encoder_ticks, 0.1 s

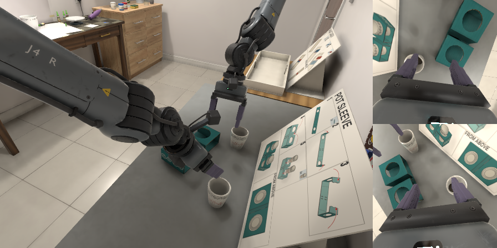R joints 41 44 -104 93 -7 -9 -137, 338 -89 108, 19 60 -78, 95 -32 -1, 80. L joints 49 39 -113 103 -23 -33 -125, 276 101 108, 10 -30 -95, -97 -25 -3, 80. Torso joints 647. Base. Camera 523 -430 513, -48 64 -60, 77 63 5
2515,2544,860,3105,1968,1949,494,80,2608,2491,758,3220,1784,1675,628,80,647,0,0,2048

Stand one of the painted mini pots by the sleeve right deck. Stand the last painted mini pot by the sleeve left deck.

2531,2527,886,3066,1935,1930,549,80,2593,2548,761,3197,1896,1769,578,80,647,0,0,2048
